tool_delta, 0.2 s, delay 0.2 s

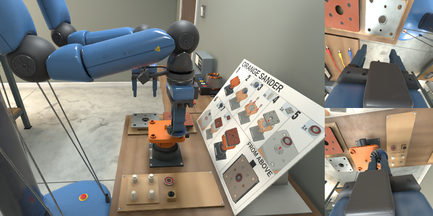R 46 300 467, 0 100 -1, 15 -1 -99, 15. L -66 340 757, -1 100 0, -100 -1 -7, 68. Base. Camera 443, 1 47 88, 100 -2 0

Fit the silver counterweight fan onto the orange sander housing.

R481454504501499562485 L500500500 B500500500
